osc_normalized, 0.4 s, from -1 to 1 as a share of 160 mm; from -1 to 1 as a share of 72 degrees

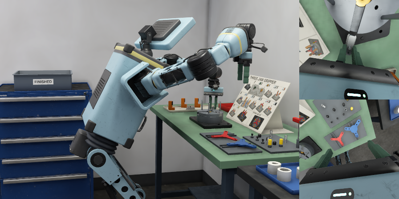R 462 -401 309, 1 0 -100, -27 -96 0, 110. L 568 155 75, -1 0 -100, -86 51 0, 18. Base. Camera -327 -1887 487, 23 96 -17, 97 -24 1

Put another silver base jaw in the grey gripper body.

[0.000, 0.000, 0.000, 0.000, 0.000, 0.000, -1.00, -0.020, -0.044, -0.015, 0.007, -0.002, 0.000, 0.84, 0.000, 0.000, 0.000]
